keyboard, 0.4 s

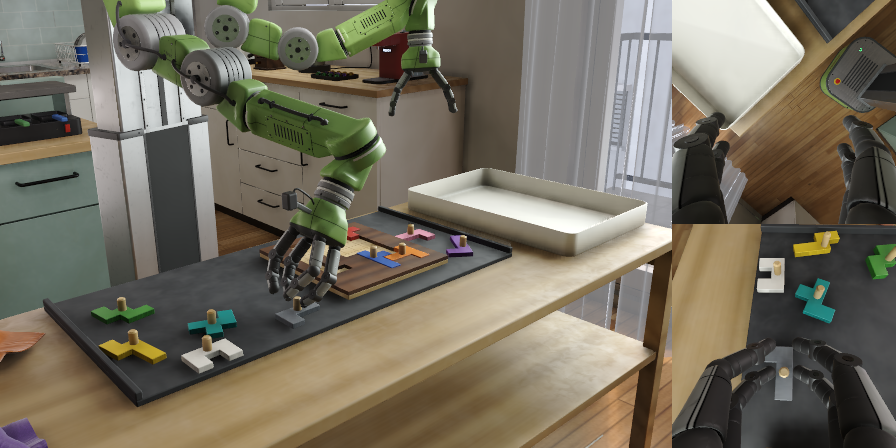R -80 432 954, -42 82 -39, -68 0 73, 17, tips 18 -16 147, 18 17 147, -18 18 147, -18 -18 147. L 205 268 1656, 3 99 -12, -100 4 6, 126, tips 18 74 147, 18 -74 147, -18 -74 147, -18 74 147. Base. Camera 484, -1 32 95, 100 2 0

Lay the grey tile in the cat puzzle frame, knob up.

R> f5 x17 thumb 0 7 0 index 0 -7 0 middle 0 -7 0 ring 0 6 0
